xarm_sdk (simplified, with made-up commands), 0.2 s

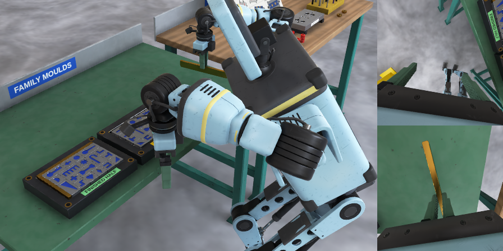R 220 -561 86, 0 0 -100, -58 -81 0, 12. L 443 315 275, 0 0 -100, 0 -100 0, 110. Base. Camera 482 1173 997, -9 -81 -57, -99 11 0
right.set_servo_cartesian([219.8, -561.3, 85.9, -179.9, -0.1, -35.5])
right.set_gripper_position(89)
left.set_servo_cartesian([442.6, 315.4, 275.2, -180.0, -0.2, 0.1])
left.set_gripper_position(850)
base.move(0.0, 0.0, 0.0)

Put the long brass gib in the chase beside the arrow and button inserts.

right.set_servo_cartesian([265.4, -523.4, 103.9, -179.9, -0.1, -25.0])
right.set_gripper_position(4)
left.set_servo_cartesian([443.2, 315.6, 275.1, -180.0, -0.2, 0.1])
base.move(0.2, -0.1, 0.0)
